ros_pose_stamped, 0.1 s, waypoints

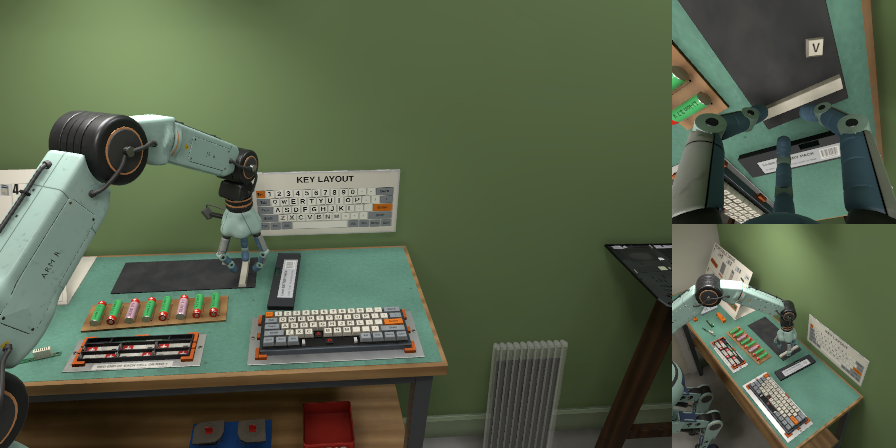R 556 -165 45, -1 0 -100, 72 -69 -1, 41, tips 0 -29 146, 25 14 147, -25 14 147. Base. Camera -372 -505 716, 86 11 -50, 14 -99 1
pose: {position: {x: 0.5560, y: -0.1648, z: 0.0455}, orientation: {x: -0.919, y: -0.394, z: 0.003, w: 0.003}}
gripper: {position: 0.0409}
thumb: {thumb_x: 0.0000, thumb_y: -0.0287, thumb_z: 0.1465}
index: {index_x: 0.0246, index_y: 0.0142, index_z: 0.1468}
middle: {middle_x: -0.0245, middle_y: 0.0139, middle_z: 0.1467}
base: {forward: 0.0000, left: 0.0000, turn_left: 0.000}

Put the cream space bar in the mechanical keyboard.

pose: {position: {x: 0.5560, y: -0.1648, z: 0.0435}, orientation: {x: -0.958, y: -0.287, z: 0.003, w: 0.004}}
gripper: {position: 0.0410}
thumb: {thumb_x: 0.0000, thumb_y: -0.0289, thumb_z: 0.1467}
index: {index_x: 0.0243, index_y: 0.0147, index_z: 0.1470}
middle: {middle_x: -0.0248, middle_y: 0.0141, middle_z: 0.1469}
base: {forward: 0.0001, left: -0.0004, turn_left: 0.000}
